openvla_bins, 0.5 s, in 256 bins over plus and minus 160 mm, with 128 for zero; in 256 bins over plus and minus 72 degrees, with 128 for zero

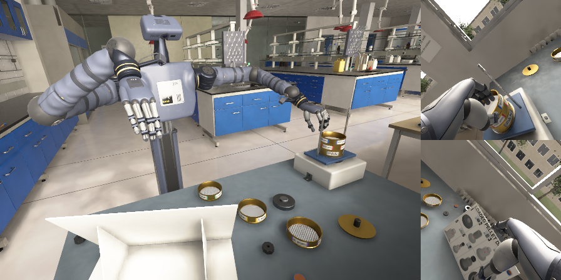R -162 -30 555, 5 92 38, 52 30 -80, 96, tips 15 -12 123, 21 106 124, 4 106 125, -13 107 122, -28 104 102. L 499 -53 976, 26 96 8, -46 5 89, 24, tips 15 -27 124, 20 -67 125, 4 -66 125, -13 -67 122, -28 -69 109. Base. Camera 574, -5 -93 -38

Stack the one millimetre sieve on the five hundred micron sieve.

128 128 128 128 128 128 255 128 128 128 128 128 128 128 128 128 128 128 128 128 128 128 51 162 116 128 129 129 63 128 128 128 128 128 128 128 128 128 128 128 128 128 128 128 128 128 128
